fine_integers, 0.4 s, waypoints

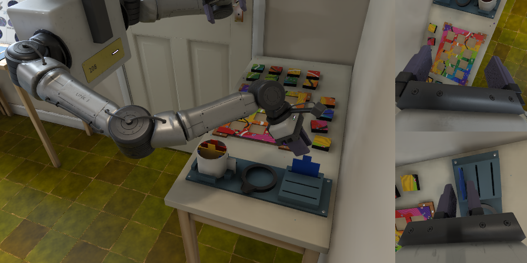R 756 -101 128, 59 0 -81, 1 -100 0, 22. L 460 162 365, 41 -54 -74, -91 -20 -36, 94. Base. Camera 803 -767 697, -36 70 -62, 91 40 -8
75583,-10110,12759,-29842,-86,-9711,2151,46027,16236,36528,20754,-18978,10763,9400,0,0,0

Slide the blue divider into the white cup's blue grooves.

77692,-10080,9804,-29842,-96,-9718,2151,46023,16257,36527,20754,-18980,10760,9400,3,-5,0
